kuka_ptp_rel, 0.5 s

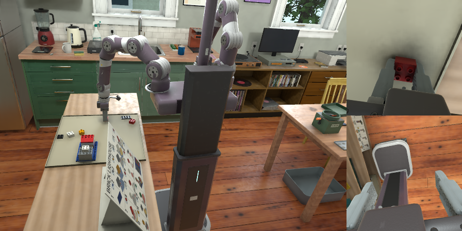R joints -4 -8 27 127 0 34 4, 304 -172 303, 0 0 -100, 0 -100 0, 94. L joints 48 52 33 85 0 9 38, 307 462 25, 0 1 -100, 100 -7 0, 30. Torso joints 873. Base. Camera -1125 496 866, 82 -28 -50, -28 -96 8

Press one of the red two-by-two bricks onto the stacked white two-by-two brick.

R: PTP_REL {A1 0.01, A2 -0.06, A3 0.01, A4 0.06, A5 0.00, A6 -0.02, A7 -0.02}
L: PTP_REL {A1 1.22, A2 -2.58, A3 0.37, A4 2.21, A5 0.13, A6 0.10, A7 -1.46}
L: GRIP(20.4)
